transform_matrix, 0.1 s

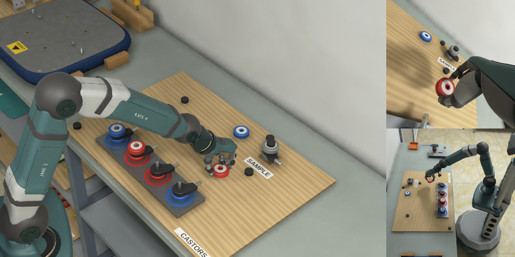R 586 116 82, 1 0 -100, 98 19 1, 26, tips 15 18 124, 15 73 125, 6 43 65. Base. Camera 174 -992 1264, 22 72 -66, 96 -29 0
matrix: -0.190 0.982 0.009 0.586 0.982 0.190 0.000 0.116 -0.001 0.009 -1.000 0.082; gripper: 0.026; thumb: 0.015 0.018 0.124; index: 0.015 0.073 0.125; middle: 0.006 0.043 0.065
base: 0.000 0.000 0.000

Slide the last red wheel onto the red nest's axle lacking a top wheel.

matrix: -0.255 0.967 0.000 0.538 0.967 0.255 0.003 0.139 0.003 0.001 -1.000 0.095; gripper: 0.011; thumb: 0.016 0.038 0.120; index: 0.017 0.053 0.120; middle: 0.006 0.044 0.064
base: 0.000 0.000 -0.001
